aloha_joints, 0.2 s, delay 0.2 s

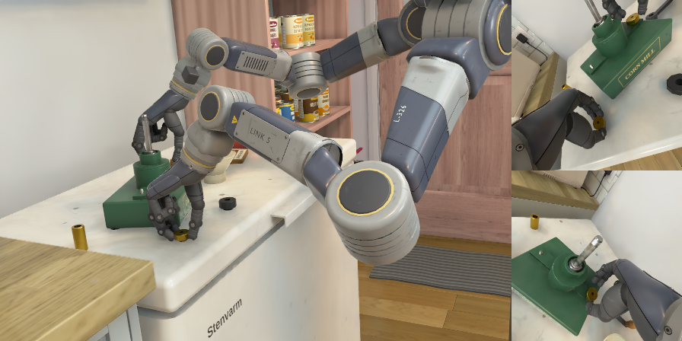R joints 17 71 -66 74 41 -77 39, 626 -43 942, 0 0 -100, 98 18 0, 38, tips 15 20 124, 24 73 125, 7 74 125, -10 40 66, -21 39 59. L joints 50 54 -78 101 37 -74 31, 532 169 867, -1 0 -100, -98 19 1, 20, tips 15 -27 124, 24 -62 125, 7 -63 126, -10 -43 56, -22 -42 51. Torso joints 543. Base. Camera 240 1001 1208, 18 -95 -27, -98 -16 -8
[0.877, 0.940, -1.365, 1.758, 0.640, -1.288, 0.541, 0.21, 0.015, -0.027, 0.124, 0.024, -0.062, 0.125, 0.007, -0.063, 0.126, -0.010, -0.043, 0.056, -0.022, -0.042, 0.051, 0.291, 1.241, -1.155, 1.297, 0.719, -1.349, 0.679, 0.40, 0.015, 0.020, 0.124, 0.024, 0.073, 0.125, 0.007, 0.074, 0.125, -0.010, 0.040, 0.066, -0.021, 0.039, 0.059, 0.543, 0.000, 0.000, 0.000]

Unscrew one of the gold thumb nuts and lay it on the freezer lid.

[0.876, 0.941, -1.363, 1.757, 0.640, -1.289, 0.542, 0.05, 0.015, -0.035, 0.122, 0.024, -0.059, 0.125, 0.006, -0.056, 0.124, -0.011, -0.042, 0.056, -0.021, -0.042, 0.051, 0.294, 1.217, -1.165, 1.293, 0.702, -1.328, 0.680, 0.40, 0.015, 0.020, 0.124, 0.024, 0.074, 0.125, 0.007, 0.074, 0.125, -0.010, 0.040, 0.066, -0.021, 0.039, 0.059, 0.543, 0.000, 0.000, 0.000]
